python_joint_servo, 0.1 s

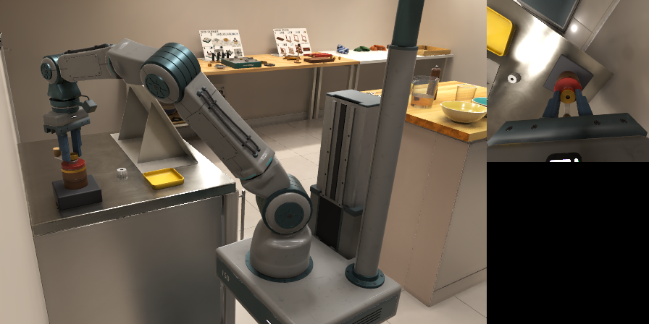R joints 25 36 -43 74 24 79 169, 424 -443 132, 0 -1 -100, 82 57 0, 29. Torso joints 446. Base. Camera 613 666 552, -51 -77 -38, -84 54 3
arm.servo_j([0.431, 0.625, -0.752, 1.296, 0.419, 1.373, 2.943])
arm.gripper.move(0.029)
torso.move(0.446)
base.move(0.000, 0.000, 0.000)

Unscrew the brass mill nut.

arm.servo_j([0.468, 0.607, -0.689, 1.298, 0.381, 1.361, 2.673])
arm.gripper.move(0.000)
base.move(0.000, 0.000, -0.001)
